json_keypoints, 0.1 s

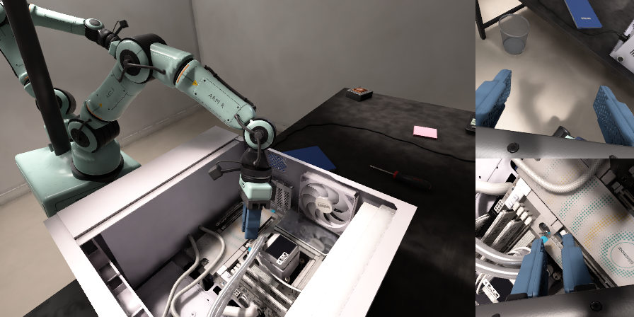R 22 -690 96, -38 -14 -91, 52 78 -34, 20. L 251 45 314, 35 -74 -57, -86 -50 12, 94. Camera -254 -956 570, 57 58 -58, 68 -73 -8
{"right": {"points": [67.9, -673.7, 205.6, 11.3, -705.7, 102.8, 32.2, -674.3, 89.3]}, "left": {"points": [208.8, 134.0, 382.2, 201.9, 16.5, 320.6, 299.9, 73.2, 306.9]}}

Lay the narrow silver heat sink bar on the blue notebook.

{"right": {"points": [82.6, -667.3, 201.1, 28.7, -708.6, 100.1, 42.3, -673.5, 86.5]}}
